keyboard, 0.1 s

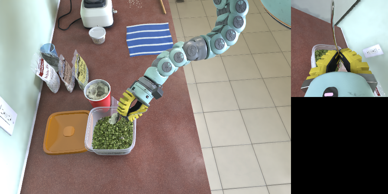R -72 622 358, -62 37 -69, -61 -78 14, 0. Camera 802, -1 83 56, 100 2 0

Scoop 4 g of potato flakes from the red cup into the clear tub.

> a5 r1 w1 k1 l4
